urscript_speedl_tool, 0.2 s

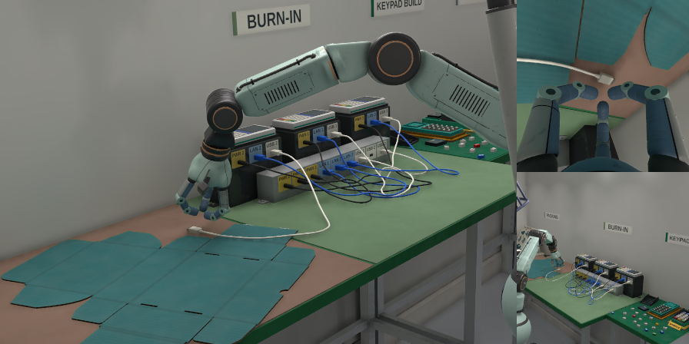R -153 496 1435, -27 94 21, -76 -34 56, 16, tips 0 -16 133, 14 8 133, -14 8 133. Base. Camera 1338, -2 27 96, 100 6 0

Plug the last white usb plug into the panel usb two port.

speedl(in_tool([0.000, -0.001, 0.003, 0.00, 0.00, 0.00]), a=5)
rq_move(234)
set_thumb([0.000, 0.029, 0.021])
set_index([0.000, 0.000, 0.000])
set_middle([0.000, 0.000, 0.000])
set_base([0.000, 0.000, 0.00])
